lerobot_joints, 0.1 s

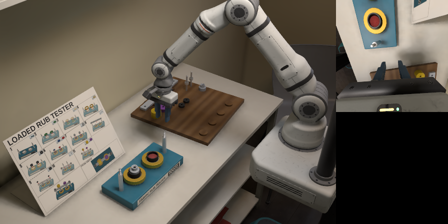R joints -19 36 105 0 39 -71, 558 171 161, 0 0 -100, 100 0 0, 34. Torso joints 537. Base. Camera -287 1307 1203, 47 -66 -58, -81 -59 1
{"j1.pos": -18.9, "j2.pos": 35.8, "j3.pos": 105.4, "j4.pos": 0.2, "j5.pos": 38.6, "j6.pos": -71.2, "grip.pos": 31, "t1.pos": 536.6, "forward.pos": 0.0, "left.pos": 0.0, "turn_left.pos": 0.0}

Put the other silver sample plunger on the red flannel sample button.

{"j1.pos": -12.7, "j2.pos": 36.0, "j3.pos": 106.3, "j4.pos": -0.2, "j5.pos": 37.6, "j6.pos": -77.0, "grip.pos": 31, "t1.pos": 536.5, "forward.pos": 0.2, "left.pos": 0.0, "turn_left.pos": 0.0}
